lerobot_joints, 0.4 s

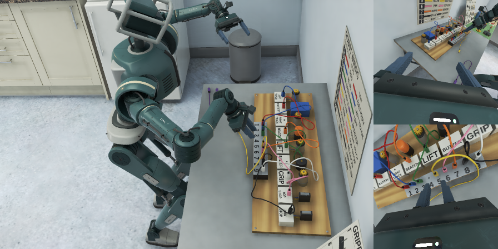R joints 93 51 -98 126 -121 76 -88, 462 -169 124, 50 3 -87, -17 -98 -13, 27. L joints -44 68 54 110 -47 64 -61, 391 377 224, 53 -76 -39, -82 -57 1, 110. Torso joints 310. Base. Camera 474 -1379 1293, -16 72 -67, 99 12 -11
{"right_j1.pos": 93.4, "right_j2.pos": 51.0, "right_j3.pos": -98.3, "right_j4.pos": 125.7, "right_j5.pos": -120.7, "right_j6.pos": 75.7, "right_j7.pos": -88.2, "right_grip.pos": 25, "left_j1.pos": -43.7, "left_j2.pos": 67.8, "left_j3.pos": 54.2, "left_j4.pos": 109.8, "left_j5.pos": -46.6, "left_j6.pos": 63.6, "left_j7.pos": -60.9, "left_grip.pos": 100, "t1.pos": 310.0, "forward.pos": 0.0, "left.pos": 0.0, "turn_left.pos": 0.0}

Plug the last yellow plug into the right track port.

{"right_j1.pos": 93.3, "right_j2.pos": 49.3, "right_j3.pos": -90.7, "right_j4.pos": 117.7, "right_j5.pos": -95.1, "right_j6.pos": 77.2, "right_j7.pos": -81.7, "right_grip.pos": 25, "left_j1.pos": -43.7, "left_j2.pos": 67.8, "left_j3.pos": 54.2, "left_j4.pos": 109.8, "left_j5.pos": -46.6, "left_j6.pos": 63.6, "left_j7.pos": -60.9, "left_grip.pos": 100, "t1.pos": 310.1, "forward.pos": 0.0, "left.pos": 0.0, "turn_left.pos": 0.0}
